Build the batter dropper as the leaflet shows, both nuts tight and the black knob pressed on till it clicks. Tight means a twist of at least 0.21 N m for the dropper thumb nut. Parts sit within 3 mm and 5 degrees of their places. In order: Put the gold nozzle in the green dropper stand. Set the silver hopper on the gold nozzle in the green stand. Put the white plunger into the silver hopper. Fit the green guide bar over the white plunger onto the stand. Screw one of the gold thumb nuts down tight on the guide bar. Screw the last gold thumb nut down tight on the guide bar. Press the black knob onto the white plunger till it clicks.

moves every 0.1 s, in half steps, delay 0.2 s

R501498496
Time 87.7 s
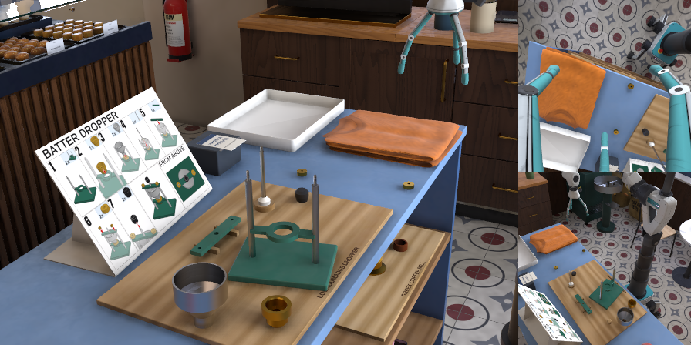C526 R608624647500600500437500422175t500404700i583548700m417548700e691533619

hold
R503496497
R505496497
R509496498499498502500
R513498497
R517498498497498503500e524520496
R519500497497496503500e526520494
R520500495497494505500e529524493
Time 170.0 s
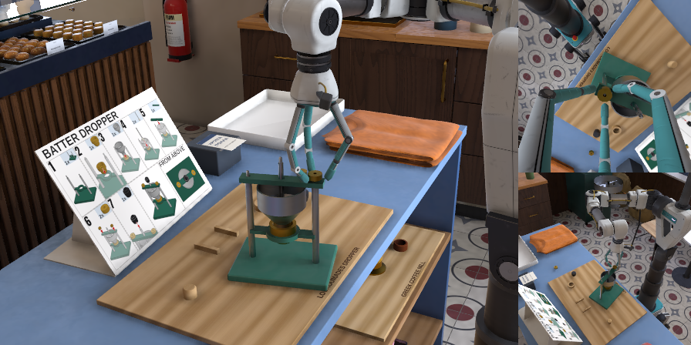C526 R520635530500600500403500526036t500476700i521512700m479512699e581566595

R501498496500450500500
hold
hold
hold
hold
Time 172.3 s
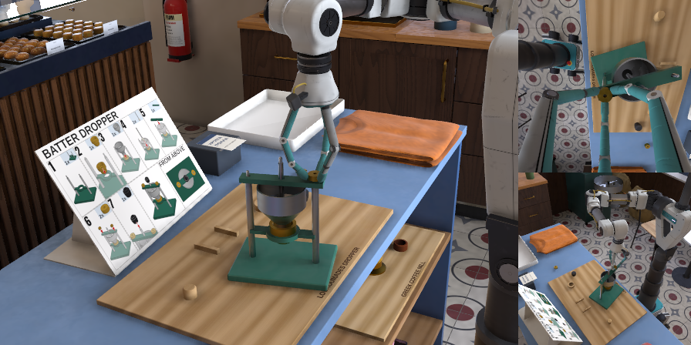C526 R521636530500600500459500591021t500484698i516508699m486508698e581566595

R500496500500640500500
R500496500500640500500
R500498500502642501500e505490503
R500498500502642501500
R500496500502642501500
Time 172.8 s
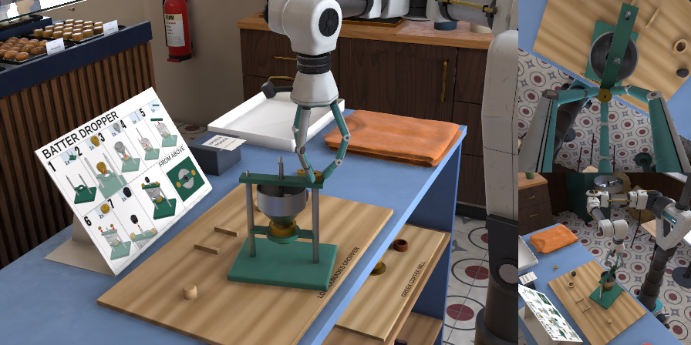C526 R521636530500600499557500582020t500483698i515509698m486508698e581566595

R500498500500642500500i463479481m537479481
R500498500500642500500
R502496501500642500500
R502496501500640500500
R502498499500640500500
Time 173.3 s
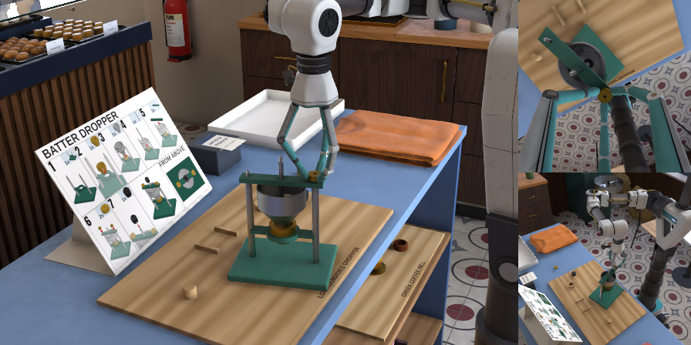C526 R520636530500600500600500492020t500484698i514509698m485508698e581565595

R502498499500640500500e502496501
R502498499501642498500i462478480m538479480
R502496499501642498500
R502498499501642498500
R502496499502628501500
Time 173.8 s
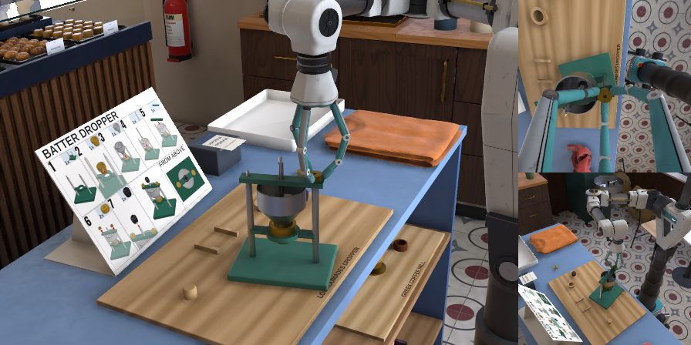C526 R520636530500600500545500411020t500484698i515509698m486509698e581565595

R502496499502608501500e504492501
R503496497500574500500
R501498496500542500500
hold
hold
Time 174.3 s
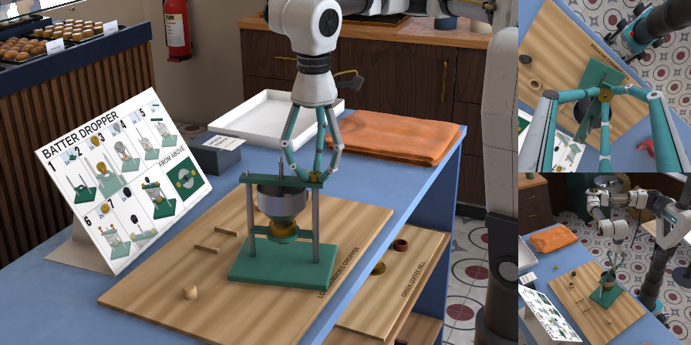C526 R520636530500600500467500406020t500484698i515509698m486509698e581564595

Rt500528489i460479479m536477480
hold
Rt500521492i469484486m528482486
R501496498500498500500t500507498i490494497m510494497
R501496498500494500500t500499500i501500500m500501500
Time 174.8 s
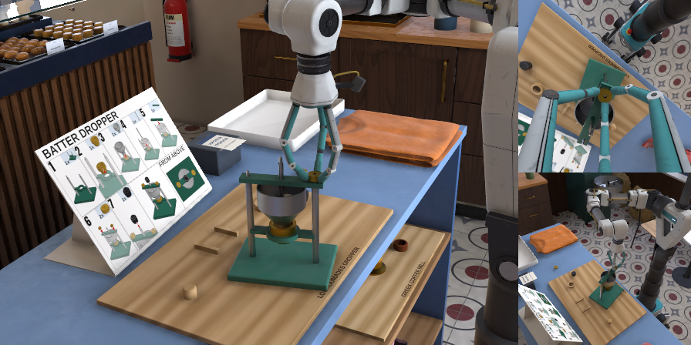C526 R520636530500600500463500407021t500484698i515509698m486508698e581564595

R501498498500486500500t500499500i501500500m500501500
R501498496500474500500t500498500i501500500m499501500
R501498496502440501500t500498500i501500500m499501500
R501498496502402501500t500498500i502500500m499501500
R501498496502376501500i502500499m499501499
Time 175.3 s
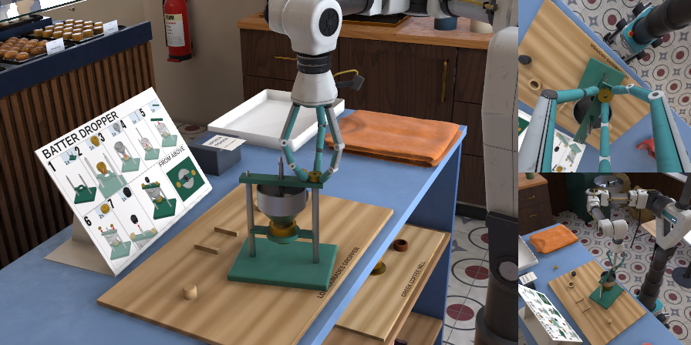C526 R520636530500600500473499404026t500481698i517511699m483510699e581564595

R501498496501366498500
R501498498501364498500i501500500m499501500
R501498498500364500500e503500503
R501498498500362500500t500499501i501501501m499501501
R501498496500362500500t500497501m498500501
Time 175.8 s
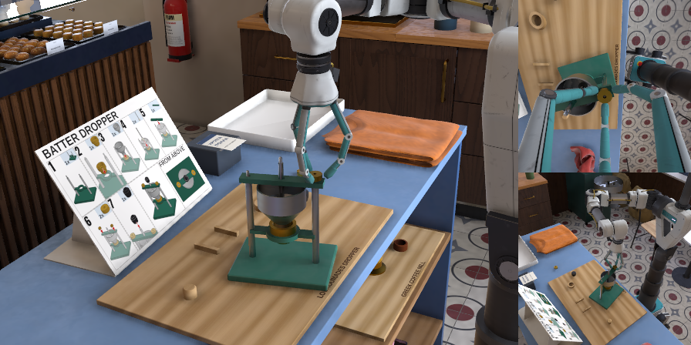C526 R521636530500600500559500419030t500480698i520511699m482511698e581565595

R501498496500362500500t500497501
R499498496500362500500
R501498498500362500500t500499500i501500500
R501498496500364500500t500499500e505498503
R501498496499364502500m499501500
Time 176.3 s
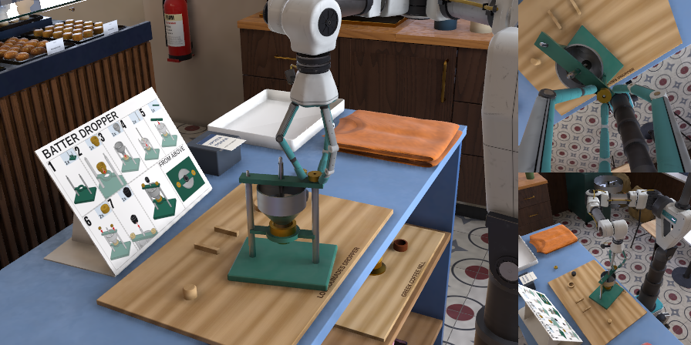C526 R521636530500600500600500506034t500477699i520512699m480512699e581566595

R499498496499364502500
R501498498500362500500
R501498498500362500500
R501498496500362500500
R499498496500362500500
